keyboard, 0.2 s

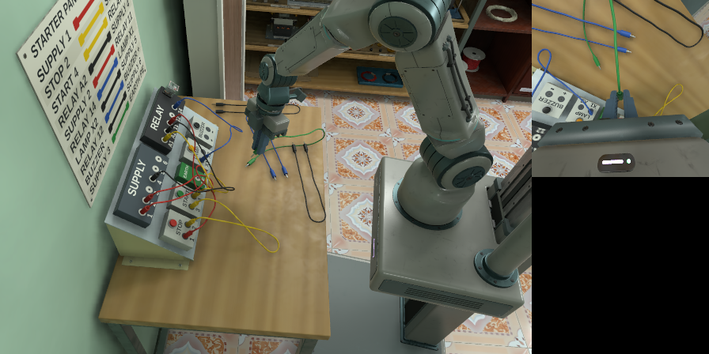R 25 755 723, -16 98 -11, 60 0 -80, 10. Base. Camera 1692, 4 77 64, 100 -6 0

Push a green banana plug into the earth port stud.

> a14 r4 s3 i3 e12 l6 x10
